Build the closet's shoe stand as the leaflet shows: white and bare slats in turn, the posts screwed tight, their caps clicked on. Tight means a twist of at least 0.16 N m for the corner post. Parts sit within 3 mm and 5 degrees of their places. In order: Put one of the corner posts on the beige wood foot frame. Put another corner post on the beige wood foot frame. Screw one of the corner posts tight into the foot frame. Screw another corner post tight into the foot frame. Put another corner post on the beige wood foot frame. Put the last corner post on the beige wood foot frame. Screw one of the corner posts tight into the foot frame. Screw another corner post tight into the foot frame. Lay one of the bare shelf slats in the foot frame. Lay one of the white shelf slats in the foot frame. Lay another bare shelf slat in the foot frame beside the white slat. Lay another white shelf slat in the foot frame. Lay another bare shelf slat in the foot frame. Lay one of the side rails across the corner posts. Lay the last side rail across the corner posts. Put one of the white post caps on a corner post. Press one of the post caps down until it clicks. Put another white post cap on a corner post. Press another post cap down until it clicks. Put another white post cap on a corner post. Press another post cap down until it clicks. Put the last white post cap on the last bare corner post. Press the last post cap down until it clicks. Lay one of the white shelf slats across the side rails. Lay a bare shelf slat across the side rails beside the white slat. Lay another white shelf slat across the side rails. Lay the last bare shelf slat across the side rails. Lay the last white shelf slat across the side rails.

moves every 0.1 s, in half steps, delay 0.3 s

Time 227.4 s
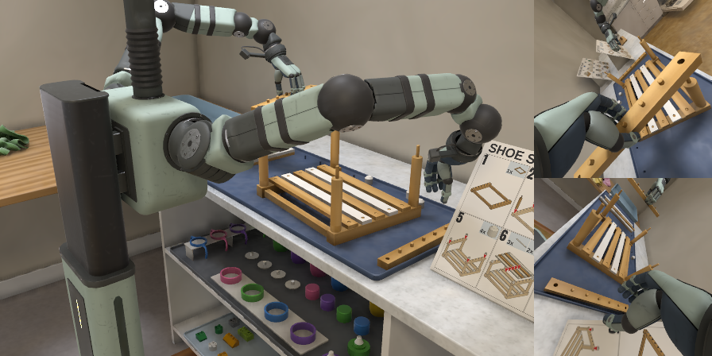C521 R588606512501600501479499598042t513512604i518567605m503566605r489567602e532547466 L515588632499600497430502571025t513481605i518443605m504444605r490444602e432529633

L516518472499516497500
L505508487501508498500
hold
R496496500 L496498500
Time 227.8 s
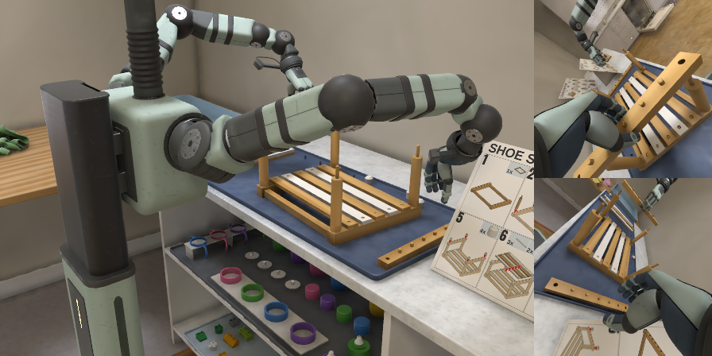C521 R588606511501600501479499598042t513512604i518567605m503566605r489567602e532547466 L522594622499600497446502584025t513481605i518443605m504444605r489444601e441533632

hold
hold
hold
hold
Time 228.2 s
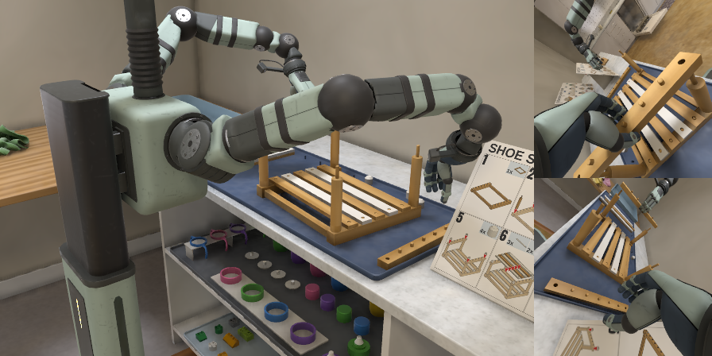C521 R588606512501600501479499598042t513512604i518567605m503566605r489567602e532547466 L522595621499600497448502586025t513481605i518443605m504444605r489444601e442533631

hold
hold
L496498502
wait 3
L495504501499504502500
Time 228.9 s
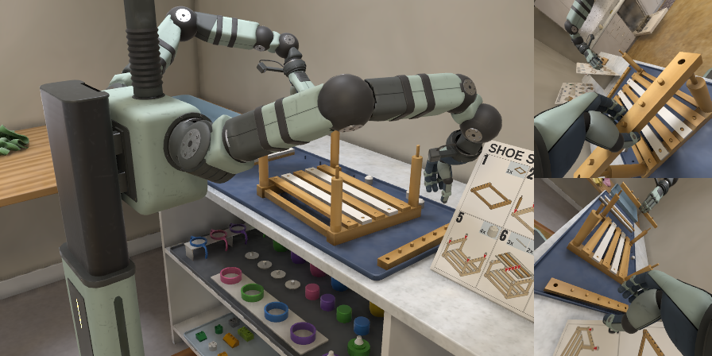C521 R588606512501600501479499598042t513512604i518567605m503566605r489567602e532547466 L523595621499600497448502586025t513481605i518443605m504444605r489444601e442533631

L494508503497504505500
L496510502499504506500t499480494r500501500
L496508502500504504500
hold
L496500500
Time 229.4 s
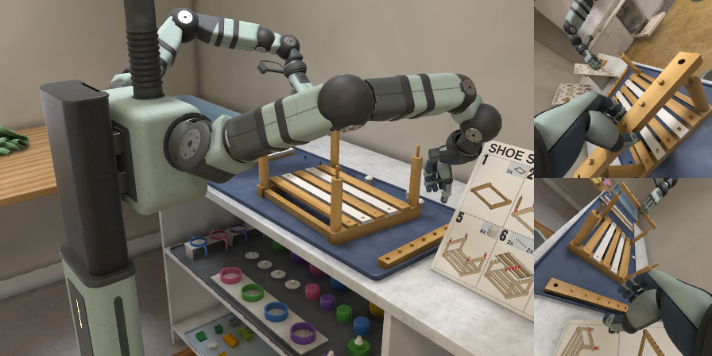C521 R588606512501600501479499598042t513512604i518567605m503566605r489567602e532547466 L522597622495600496451501587025t512481604i518443605m504443605r489443602e444535631

hold
L497498501
hold
hold
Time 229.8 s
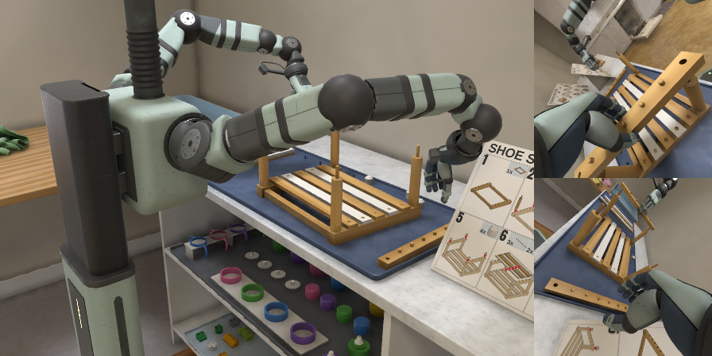C521 R588606512501600501479499598042t513512604i518567605m503566605r489567602e532547466 L522597622495600496451501587025t512480604i518443605m504443605r489443602e444535631

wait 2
L496496500
L496496500499498497500
L496498500499494497500
L496500500499494497500
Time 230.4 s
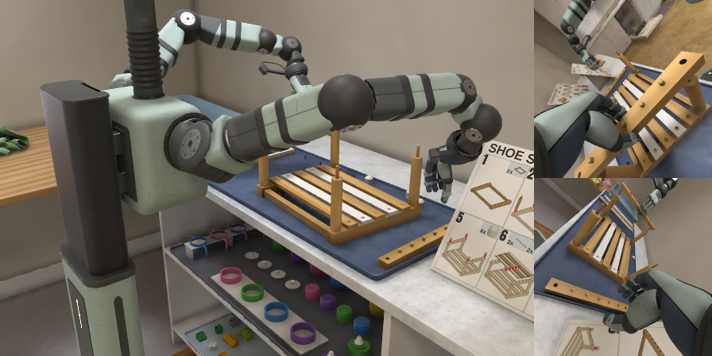C521 R588606512501600501479499598042t513512604i518567605m503566605r489567602e532547466 L522597622495600496451501587025t512480604i518443605m504443605r489443602e444535631

hold
L498502499
L498506499t501481495m500508497r501503499
L497508501
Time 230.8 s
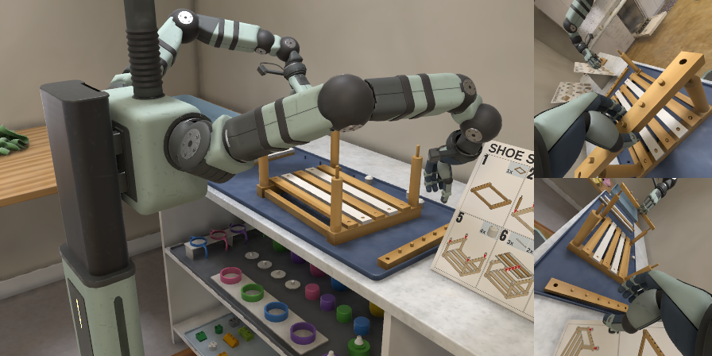C521 R588606512501600501479499598042t513512604i518567605m503566605r489567602e532547466 L522597622497600496448502586025t512480604i518443605m504443605r489443602e443535632

L497508501
L496508500
L496510500
L497508501
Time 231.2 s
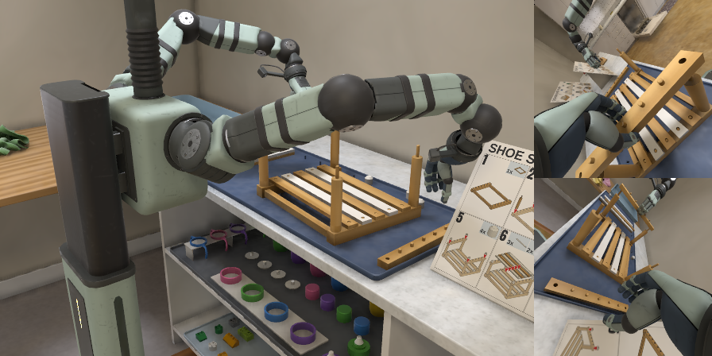C521 R588606512501600501479499598042t513512604i518567605m503566605r489567602e532547466 L522599622496600496449502586025t512481604i518443605m504443605r490443602e443535632

L497508501
L497510501
L496510500
L496508500
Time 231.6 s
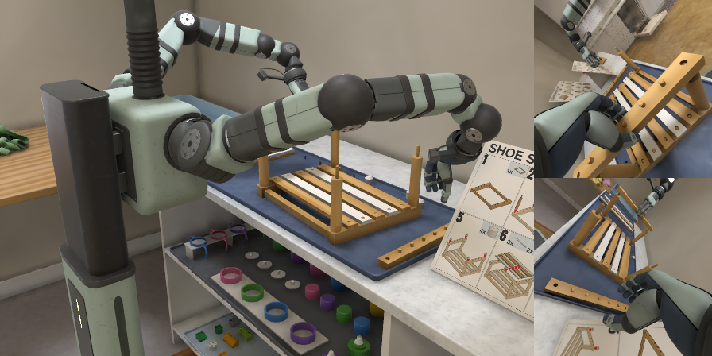C521 R588606512501600501479499598042t513512604i518567605m503566605r489567602e532547466 L522602622497600496449502586025t512481604i518443605m504443605r490443602e444536633

L496508500
L497508501
L497508501
L497506501
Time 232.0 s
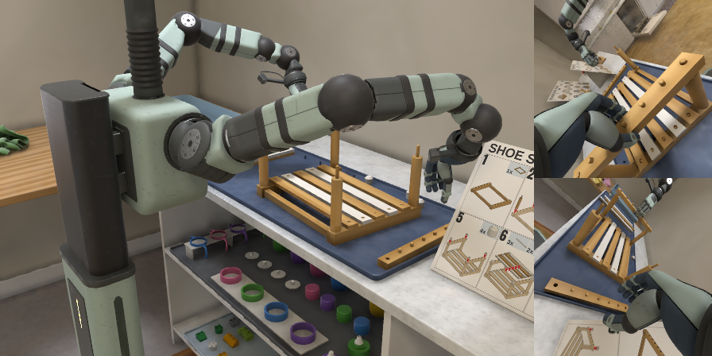C521 R588606512501600501479499598042t513512604i518567605m503566605r489567602e532547466 L522604622497600496449502586025t512481604i518443605m504443605r490443602e444537633

Lr500502500
hold
hold
R495482504500496500500e506496517 L496500500t501490498i500504499m500504498r500501500
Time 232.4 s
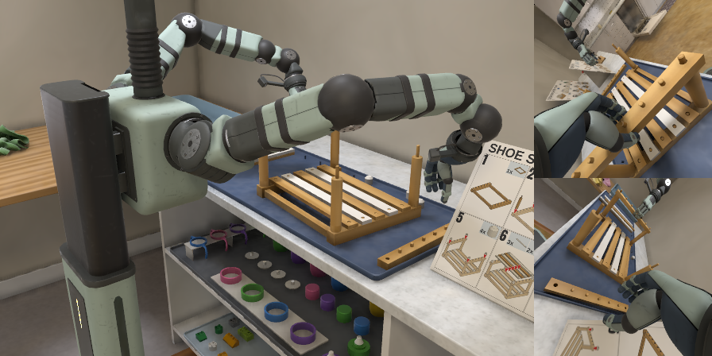C521 R588606512501600501479499598042t513512604i518567605m503566605r489567602e532547466 L522605622497600496449502586025t512481604i518443605m504443605r490443602e444537633

R490466510500490500500e506484529 Lt500501500i500501500m500501500r500500499
R483466522499482502500 Li500499500m500499500r500499500
R477478528499474502500 Li500499500
R475494532499468502500 Lt500500499i500499500m500499500r500498500
R474510533500466500500 Lt500501500i500499500m500499500
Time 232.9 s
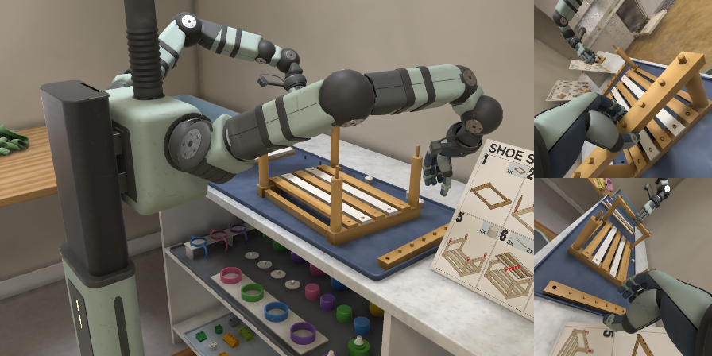C521 R586601515500600501469499595042t513512604i518567605m503566605r489567602e532544470 L522605622497600496449502586028t512483605i518442605m503442605r490442602e444537633

R476544530498468499500 Lt500504500i500496500m500496500r500496500
R482572524498472499500 L498494499i500496500m500495500
R487588515500478500500 L497476501t500502500m500497500r500497500
R491594508500486500500 L494454503500498500500
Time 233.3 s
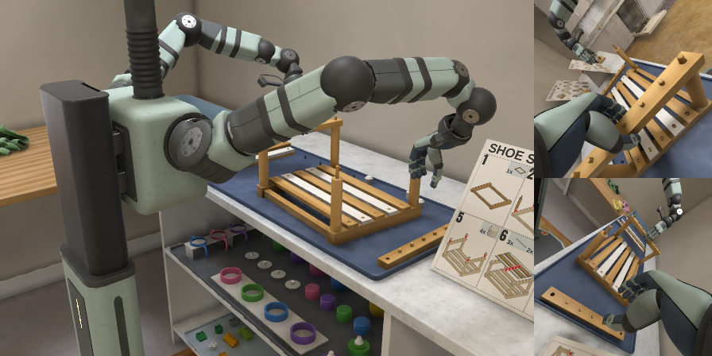C521 R582605521500600500449500586042t513512604i518567605m503566605r489567602e534542477 L522605622497600496449502586032t512484604i518440605m503440605r490440602e444537633

R494590503500492500500 L479432513500492500500t501499500
R495582501500494500500 L460420525497486501500t501500500i500498500m500498500r500498500
R495560501 L437430542496478502500e430478517
R497540501501498498500 L422448554495472504500i500499500e418482522
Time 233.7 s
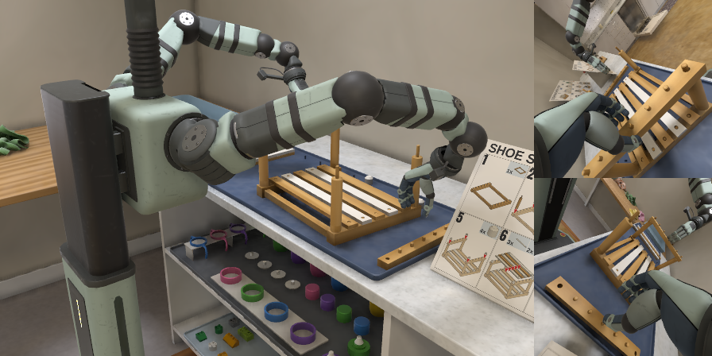C521 R580625523499600499439500579042t513512604i518567605m503566605r489567602e539550479 L521596623497600496446502584036t512486604i518437605m503437605r490437602e441533632

R497518501 L414468561494468503500
L412484565493466505500
R498498499500500500500 L410492564493466505500
R498498499 L410496564494466506500
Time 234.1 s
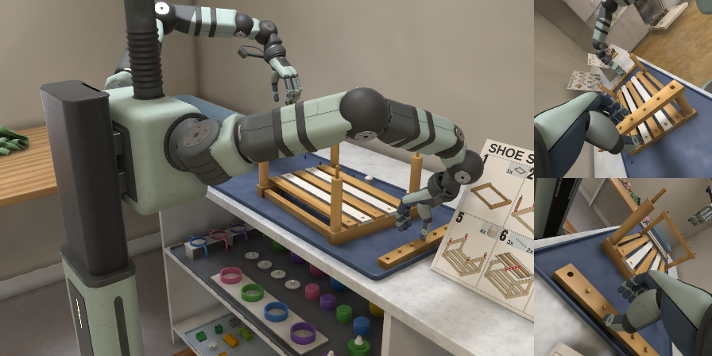C521 R580635524499600499437500578042t513512604i518567605m503566605r489567602e541556480 L503584635496599490428504569038t513486604i518435605m503435605r490435602e422528636

L410500564494468506500
L410500564493466505500
L410498564494466503500
L413498563495468504500
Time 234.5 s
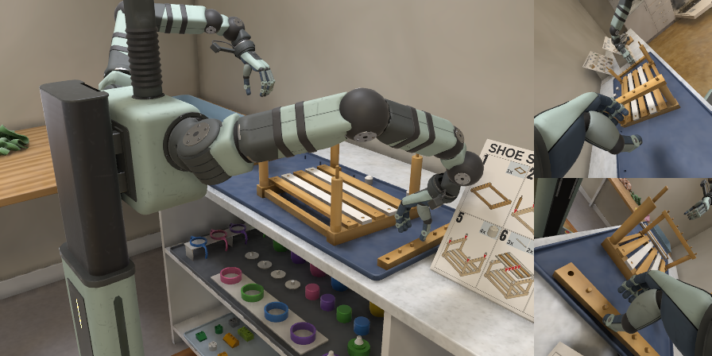C521 R580635524499600499437500578042t513512604i518567605m503566605r489567602e541556480 L486584647495599484414504551038t513486604i518435605m503435605r490435602e403529638

L425502554495472504500
L437502545497476505500e466520503
L444504541497480505500e470538520
L435510548496478502500e471552527
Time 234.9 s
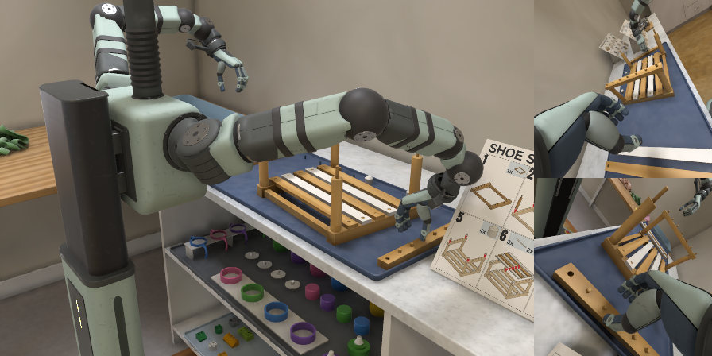C521 R580635524499600499437500578042t513512604i518567605m503566605r489567602e541556480 L466584662498598478404504527038t513486604i518435605m503435605r490435602e388531636

L421522556495474504500e472556525
L414534557495476504500e476554521
L418544554497480505500e483546518
L424558551498484503500e487542515
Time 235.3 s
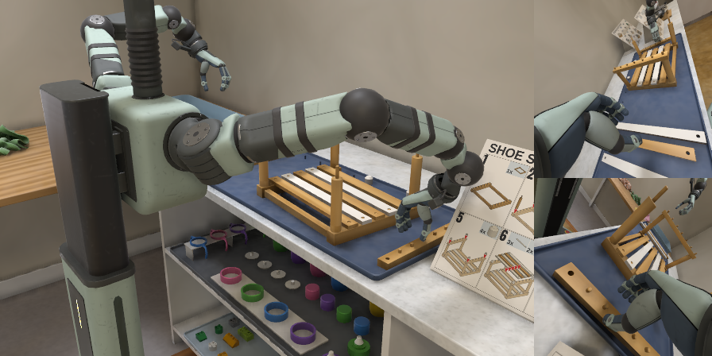C521 R580635524499600499437500578042t513512604i518567605m503566605r489567602e541556480 L451588672500597474400502509038t513486604i518435605m503435605r490435602e380542641

L434568547498488503500e490538513
L440576544499492502500
L445582540
L448588535
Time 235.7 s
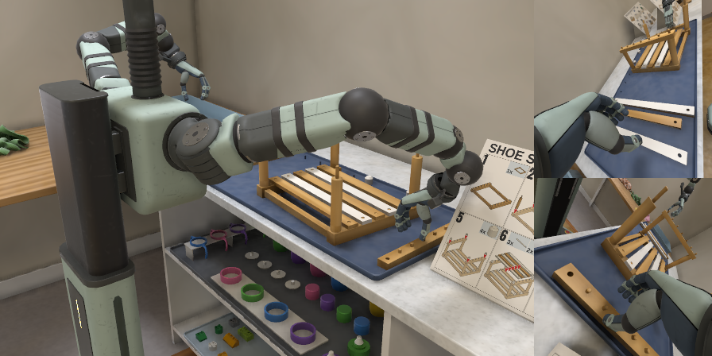C521 R580635524499600499437500578042t513512604i518567605m503566605r489567602e541556480 L436602683501596472400500497038t513486604i518435605m503435605r490435602e376552644

L451590532
L455586530
L458580529
L466564522
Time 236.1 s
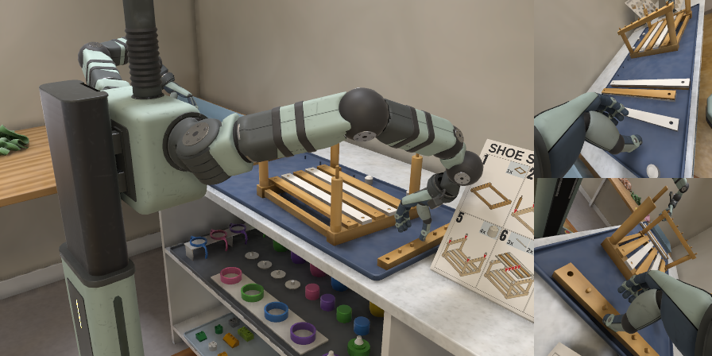C521 R580635524499600499437500578042t513512604i518567605m503566605r489567602e541556480 L426619690501596472400500497038t513486604i518435605m503435605r490435602e376559647

L476544514
L487522506
hold
hold
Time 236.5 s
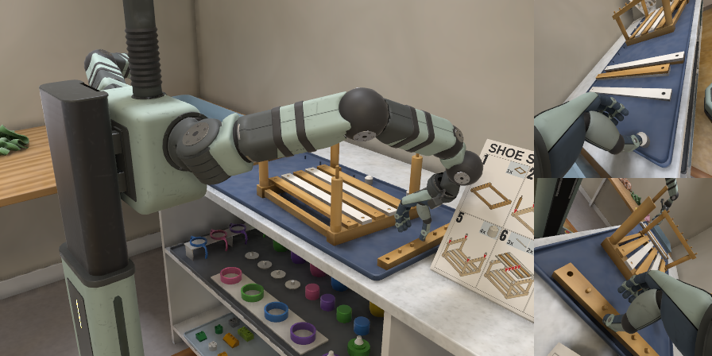C521 R580635524499600499437500578042t513512604i518567605m503566605r489567602e541556480 L418634696501596472400500497038t513486604i518435605m503435605r490435602e379564649

hold
hold
hold
hold
hold
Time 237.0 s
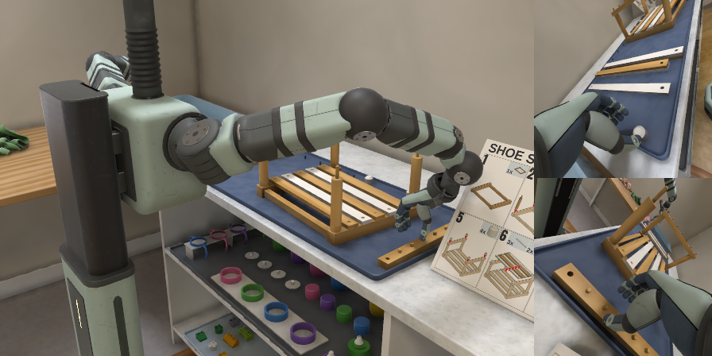C521 R580635524499600499437500578042t513512604i518567605m503566605r489567602e541556480 L418635696501596472400500497038t513486604i518435605m503435605r490435602e379564649

hold
R499500497 L500498496
L501498494
hold
L499498497
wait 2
Rt507503501i500505500m500502500
Rt528517498i501516499m500512502r500506501
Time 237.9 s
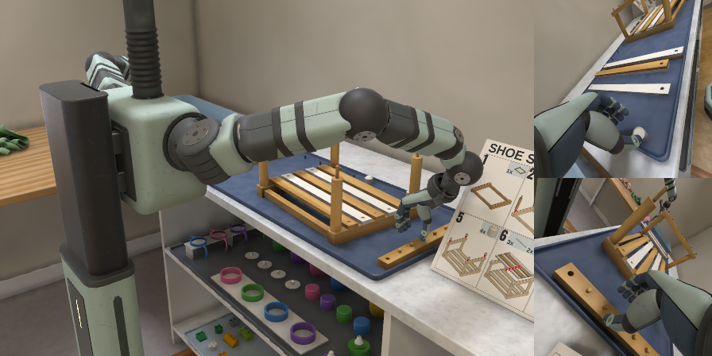C521 R580635524499600499437500578042t513512604i518567605m503566605r489567602e541556480 L418635696501596472400500497038t513486604i518435605m503435605r490435602e378564649

Rt542536486i503538489m500533499r499523499
Rt537551471i504544479m500549489r497540491
R499498497t511556462i504533480m501546480r497540484
Rt491543469i502516487r498527484
Rt491522483i501507493
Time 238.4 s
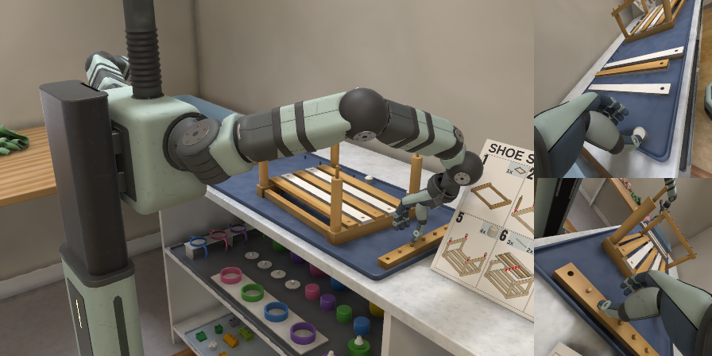C521 R580635524499600499437500578044t556544593i520603596m503600605r488591601e541556480 L418635696501596472400500497038t513486604i518435605m503435605r490435602e379564649

Rt495507494i501501499m500500499
Rt497496506i501494506m500475515r500488509
Rt490490513i502482515m500428511r503448515
Rt483485515i502479515m501413476r505419488
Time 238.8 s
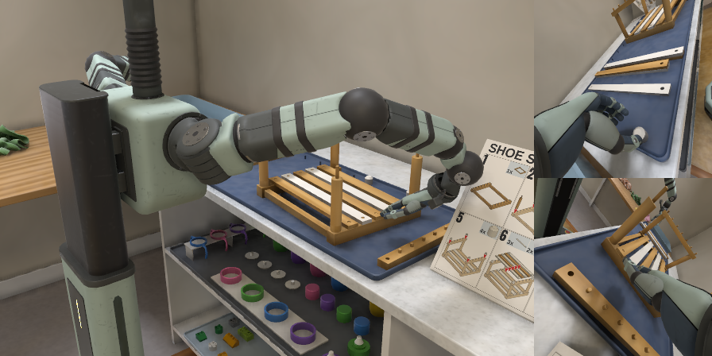C521 R580635524499600499437500578025t552585562i523619583m504626588r486617586e541556480 L418635696501596472400500497038t513486604i518435605m503435605r490435602e379564649

Rt481486510m501439450r505433454
Rt485493503i500492504r503468451
Rt493495501i499494503
Rm500500495
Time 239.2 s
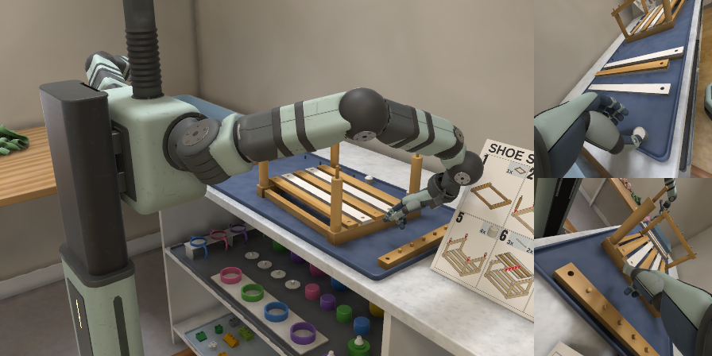C521 R580635524499600499437500578000t538573577i525601598m504541586r490546590e541556480 L418635696501596472400500497038t513486604i518435605m503435605r490435602e379564649

R499500497t500497501m500500498r500500497
R495500481
R488500461
R484500435501500498500
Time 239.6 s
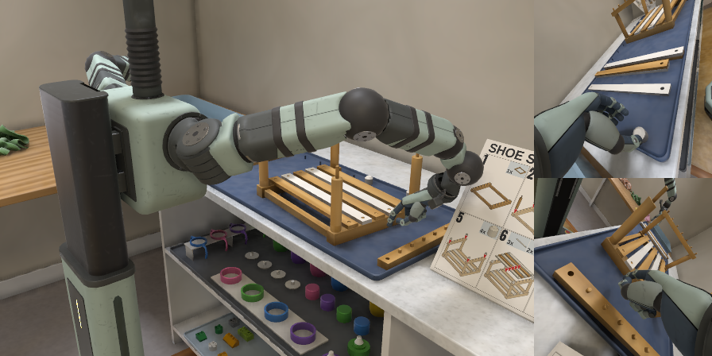C521 R580635524499600499437500578000t528567579i524593601m505533555r492531550e541556480 L418635696501596472400500497038t513486604i518435605m503435605r490435602e378564649

R479502412
R480504415501500498500
R483510433
R489520459e493496489
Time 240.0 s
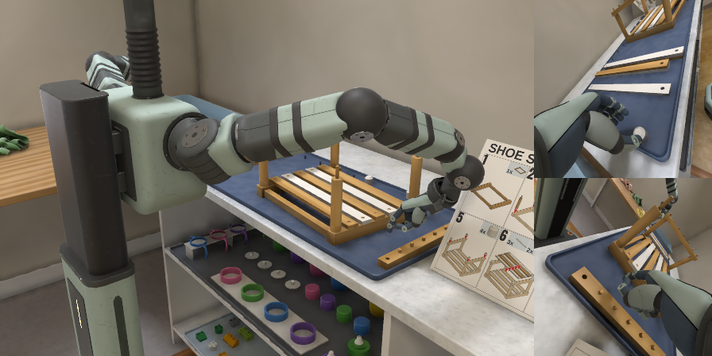C521 R577635510500600500437500578000t528565580i524593602m505534554r492531549e538554472 L418635696501596472400500497038t513486604i518435605m503435605r490435602e378564649

R494528483
R499526495
R499520497
R498510499
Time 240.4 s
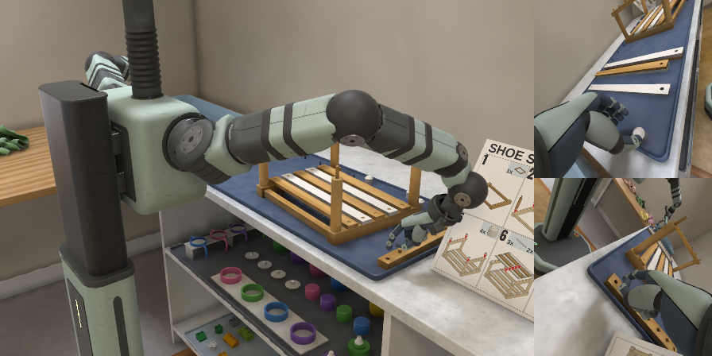C521 R575639501500600500437500578000t528565580i524593602m505533554r492531549e536554468 L418634696501596472400500497038t513486604i518435605m503435605r490435602e379564649

R498504499
R496500502
R491498508i500499500
R488500514
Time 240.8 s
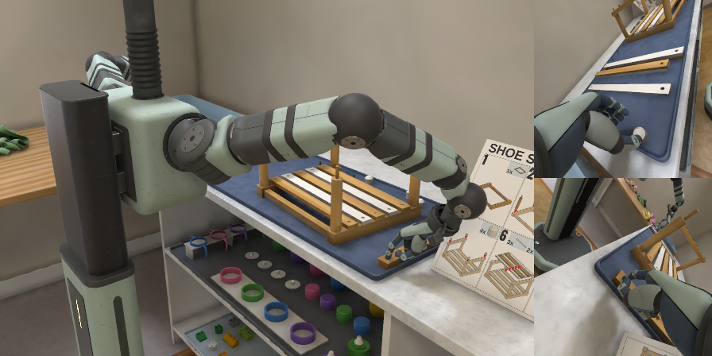C521 R575643501500600500437500578000t528565580i524593602m505533554r492531549e537555468 L418634696501596472400500497038t513486604i518435605m503435605r490435602e379564649

R488500514i501500500
R488498514
R487500511
R487500511
